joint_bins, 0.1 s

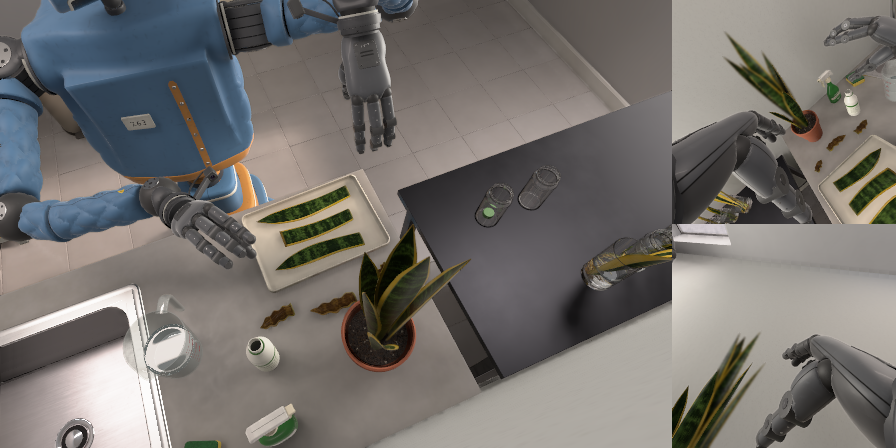R joints 78 9 -76 94 -32 -47 103, 593 153 536, 74 61 -28, 32 4 95, 96, tips 17 -13 122, 29 106 123, 6 107 125, -18 107 121. L joints 126 73 -78 109 92 -98 36, 424 384 578, 0 0 -100, -100 0 0, 96, tips 17 13 122, 29 -106 123, 6 -107 125, -18 -107 121. Torso joints 430. Camera 893 224 1134, -45 11 -89, 27 96 -1

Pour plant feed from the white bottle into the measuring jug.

126 127 127 130 134 111 148 255 128 128 128 128 128 128 128 128 128 128 128 128 128 128 128 128 128 128 128 255 128 128 128 128 128 128 128 128 128 128 128 128 128
